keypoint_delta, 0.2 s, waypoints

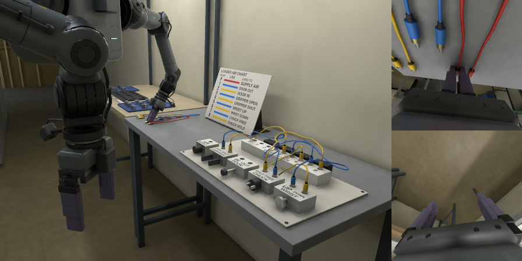R -185 298 477, 0 100 0, 23 0 97, 94. L -246 438 1574, -45 87 -22, 44 0 -90, 11. Base. Camera 456, 0 30 95, 100 -1 0

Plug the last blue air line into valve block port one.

R500500500 L497473506496500510505500491 B500500500
